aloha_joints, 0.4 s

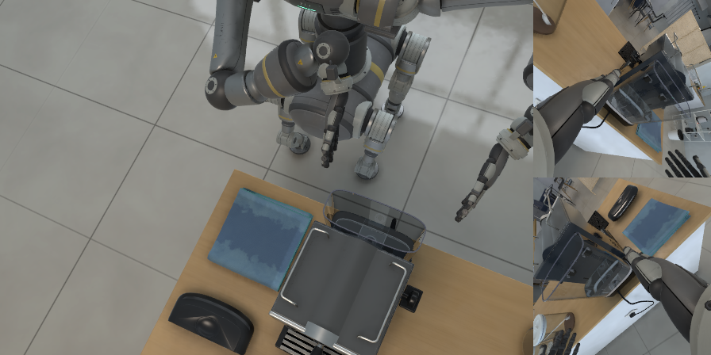R joints 96 -10 -63 113 26 -104 172, 529 245 224, 37 89 -26, 65 -45 -61, 25, tips 47 87 63, 22 121 81, 3 129 86, -15 121 83, -34 104 70. L joints 88 115 -66 109 156 -41 42, 525 433 219, 36 -92 -17, -79 -40 47, 25, tips 47 -87 62, 22 -121 81, 4 -129 86, -15 -122 82, -34 -103 71. Torso joints 168. Camera 949 393 1222, -26 -27 -93, -42 90 -14
[1.527, 1.999, -1.154, 1.910, 2.714, -0.708, 0.739, 0.31, 0.047, -0.087, 0.062, 0.022, -0.121, 0.081, 0.004, -0.129, 0.086, -0.015, -0.122, 0.082, -0.034, -0.103, 0.071, 1.675, -0.176, -1.103, 1.973, 0.461, -1.824, 3.009, 0.31, 0.047, 0.087, 0.063, 0.022, 0.121, 0.081, 0.003, 0.129, 0.086, -0.015, 0.121, 0.083, -0.034, 0.104, 0.070, 0.168]

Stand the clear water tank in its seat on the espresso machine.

[1.530, 2.004, -1.157, 1.910, 2.717, -0.715, 0.735, 0.31, 0.047, -0.087, 0.063, 0.022, -0.121, 0.082, 0.003, -0.129, 0.085, -0.015, -0.121, 0.082, -0.034, -0.104, 0.071, 1.668, -0.180, -1.102, 1.977, 0.455, -1.831, 3.007, 0.31, 0.047, 0.087, 0.063, 0.022, 0.120, 0.082, 0.004, 0.128, 0.086, -0.015, 0.122, 0.082, -0.034, 0.105, 0.070, 0.168]
